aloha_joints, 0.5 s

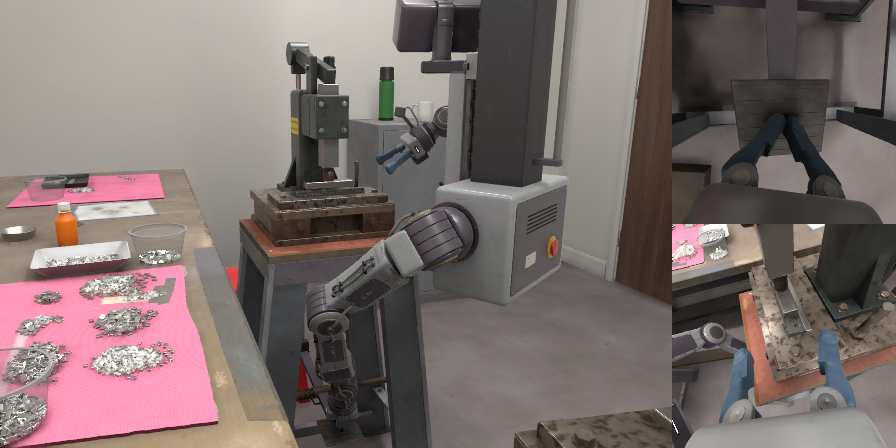R joints 118 38 129 128 84 -7 139, 326 -44 897, 58 60 -56, 77 -62 13, 72. L joints 53 18 50 64 5 15 90, 345 104 245, 29 -31 -90, -72 -69 0, 0. Torso joints 138. Base. Camera -465 1097 1087, 62 -75 -24, -77 -64 0
[0.925, 0.311, 0.880, 1.122, 0.084, 0.258, 1.566, 0.00, 2.051, 0.660, 2.248, 2.231, 1.458, -0.123, 2.421, 1.00, 0.138, 0.000, 0.000, 0.000]

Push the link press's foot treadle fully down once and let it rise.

[1.018, 0.388, 0.885, 1.316, 0.129, 0.333, 1.579, 0.00, 2.053, 0.661, 2.249, 2.230, 1.458, -0.125, 2.421, 1.00, 0.138, 0.000, 0.000, 0.000]
